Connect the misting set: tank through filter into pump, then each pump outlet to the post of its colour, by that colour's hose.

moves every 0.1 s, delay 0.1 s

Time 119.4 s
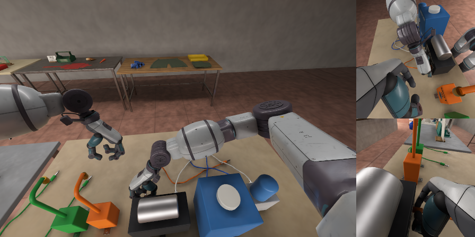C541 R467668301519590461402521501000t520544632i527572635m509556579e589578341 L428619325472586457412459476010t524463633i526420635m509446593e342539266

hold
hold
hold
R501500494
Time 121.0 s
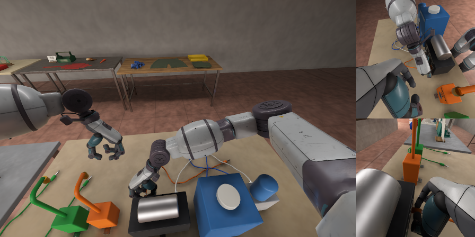C541 R466667302519590461402521501003t521541633i527572636m509556579e589578341 L428619325472586457412459476010t524463633i526420635m509446593e342539266

Rt500497499i500503499
R500500499t501493500i499508500m500499504
Rt502494500m500500507
Rt502498500m500500507
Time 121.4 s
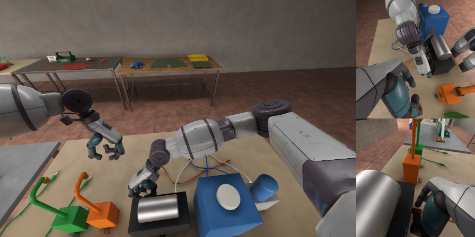C541 R466667302519590461402521501009t522537633i526577635m509555581e589577341 L428619325472586457412459476010t524463633i526420635m509446593e342539266

R500499501t502500500i500502500m500500507 L498499500
R498492504t501500501i500502500m500499506e498491503 L489491499
R497483507500499500500m500499505 L478481497
R499478510501496500500m500499504 L468472496
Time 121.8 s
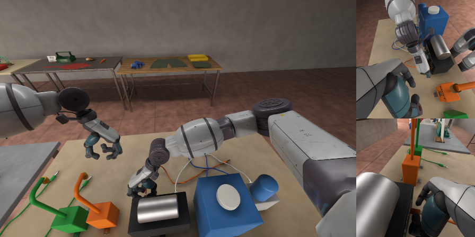C541 R465664303519590461402521501012t524535633i526581635m509555590e588576341 L425616325472586457412459476010t524463633i526420635m509446593e341538264

R504478512501493499500 L464469495
R511480515502488499500 L467470496
R518483517502484499500 L473476497
R523485517502482499500 L485487499
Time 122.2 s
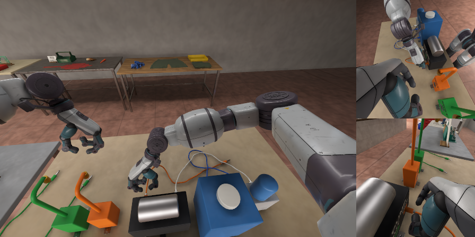C541 R469655310524591466403521488012t524535634i526582636m509554593e589570344 L411604323473586457412460475010t524463633i526420635m509446593e338537253

R524486517502481499500
R525488517502481500500e507488500
R527490517502481500500e509489499 L500500500
R532495516500481501500e514495496
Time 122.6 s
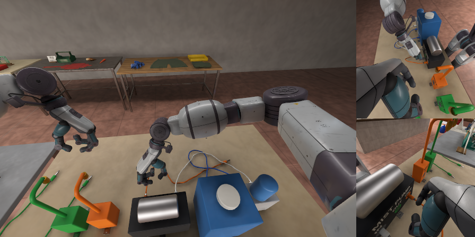C541 R480649317532592477410522462012t524535634i526582636m509554593e593565343 L408602323472586457412459476010t524463633i526420635m509446593e336537250

R535500515498481502500e518501493
R539504515497481503500e521504491
R541507515496481503500e521505491
R542509514496482503500e520506491
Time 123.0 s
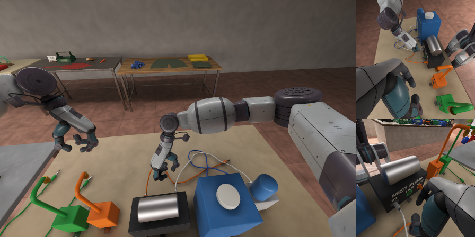C541 R496650325533593485423517438012t524535634i526582636m509554593e601564340 L408602323472586457412459476010t524463633i526420635m509446593e337537250

R541508515495482503500e517505491
R541507516495481502500e514503492
R541508515495481502500e511502494
R541510514495482501500e509502495
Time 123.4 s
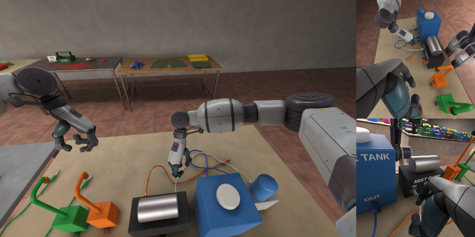C541 R513653331531594487443508418012t524535634i526582636m509554593e609566336 L408602323472586457412459476010t524463633i526420635m509446593e337537250

R541509515495482500500e507501496
R540508515495481500500e505500498
R539509514496480499500e503499499
R538510513498480498500e502498500
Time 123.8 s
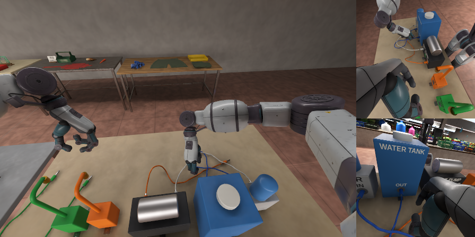C541 R531656337532594488467499406012t524535634i526582636m509554593e613567334 L408602323472586457412459476010t524463633i526420635m509446593e336537250

R536509513500481497500e502496500
R535511512501481497500e502497499 Le501497501
R535510512501480497500e503496499
R535509513501480497500e504494498
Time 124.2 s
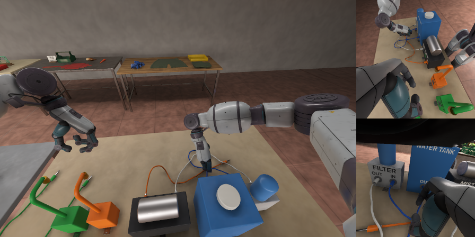C541 R547660343536593497495499400012t524535634i526582636m509554593e615566333 L408602323472586457412459476010t524463633i526420635m509446593e337537250

R535511511501481497500e506496497
R531512511502483498500e506497497
R526516509502485498500
R517518505501490498500
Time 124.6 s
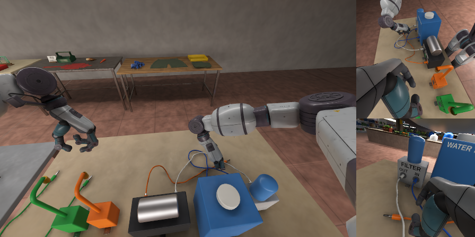C541 R561665349537593508522500402012t524535634i526582636m509554593e618564332 L408602323472586457412459476010t524463633i526420635m509446593e337536250

R509516503501495499500
R504510501
R501504500500499499500
hold
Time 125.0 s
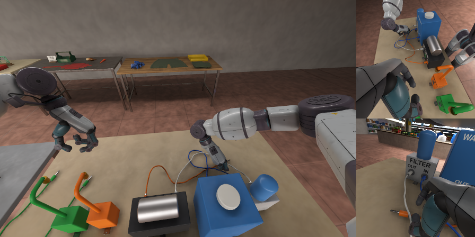C541 R565670350537592511528500404012t524535634i526582636m509554593e619566331 L408602323472586457412459476010t524463633i526420635m509446593e337536250

hold
R511498505501501500500t500502500i500498500
R522497510t500505500i500495500
R527498512500502500500t501503499i500497499m500500499
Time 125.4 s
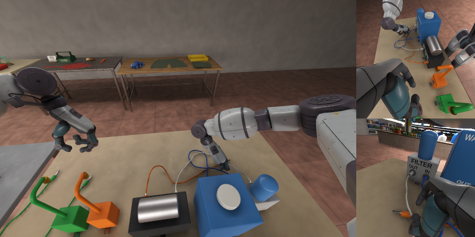C541 R568670351538592511528500404011t524536634i526581636m509554593e620566331 L408602323472586457412459476010t524463633i526420635m509446593e337536250

R526501510t500500499i500499500m499500500e511494493
R521505509500501500500t500502500i500498500
R516507508501501500500t500500499i500497499m500500499
R510512504t501505498i501493497m500500496
